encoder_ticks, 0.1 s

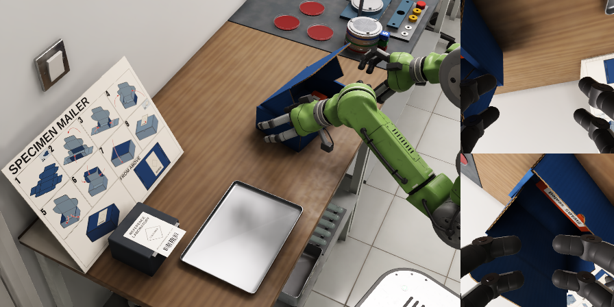R joints -39 -44 28 125 129 71 63, 423 -62 180, 84 11 -54, -45 68 -57, 26, tips 19 -21 130, 18 21 130, -18 21 130, -18 -21 130. L joints -6 -26 15 125 150 79 68, 491 182 143, 75 4 -66, 5 99 12, 79, tips 18 48 147, 18 -48 147, -18 -48 147, -18 47 147. Torso joints 803. Base. Camera -123 1032 1129, 46 -51 -72, -74 -67 0
1599,1549,2369,3475,3519,2859,2761,26,19,-21,130,18,21,130,-18,21,130,-18,-21,130,1975,1758,2217,3472,3753,2942,2823,79,18,48,147,18,-48,147,-18,-48,147,-18,47,147,803,0,0,2048

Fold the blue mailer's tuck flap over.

1601,1578,2495,3424,3508,3049,2430,26,19,-22,130,18,21,130,-18,21,130,-18,-21,130,2041,1840,2278,3388,3801,3106,2495,80,18,47,146,18,-48,147,-18,-48,147,-18,48,147,803,0,0,2048
